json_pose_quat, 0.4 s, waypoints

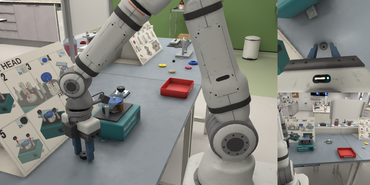R 452 77 16, 0 -1 -100, -93 37 0, 43. Camera 103 647 484, 28 -88 -39, -95 -30 -1
{"arm": {"position": [0.452, 0.077, 0.016], "rotation": [0.002, 0.562, -0.827, 0.004], "gripper": 0.043}}

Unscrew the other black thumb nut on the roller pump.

{"arm": {"position": [0.452, 0.077, 0.036], "rotation": [0.002, 0.566, -0.825, 0.004]}}
